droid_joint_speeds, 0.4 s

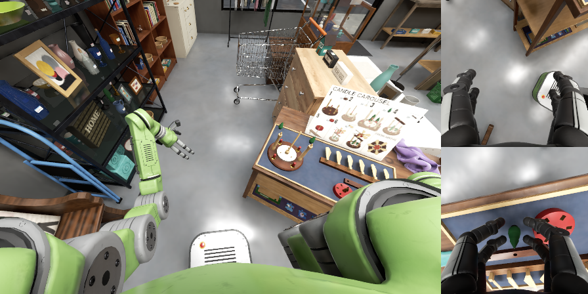R joints 76 4 50 51 139 125 16, 214 -678 49, 7 -7 -99, 71 71 0, 30, tips 18 -23 147, 18 23 147, -18 23 147, -18 -23 147. L joints 7 21 6 100 144 153 153, 560 141 128, 19 -42 -89, -88 -47 3, 126, tips 18 74 147, 18 -74 147, -18 -74 147, -18 74 147. Torso joints 763. Base. Camera 104 -9 739, 57 -5 -82, -10 -100 0

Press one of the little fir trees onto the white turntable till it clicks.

[0.00, 0.00, 0.00, 0.00, 0.00, 0.00, 0.00, 0.84, 0.000, 0.015, 0.000, 0.000, -0.013, 0.000, 0.000, -0.013, 0.000, 0.000, 0.013, 0.000, 0.00, 0.00, 0.00, 0.00, 0.00, 0.00, 0.00, 0.00, 0.000, 0.000, 0.000, 0.000, 0.000, 0.000, 0.000, 0.000, 0.000, 0.000, 0.000, 0.000, 0.000, 0.000, 0.000, 0.000]
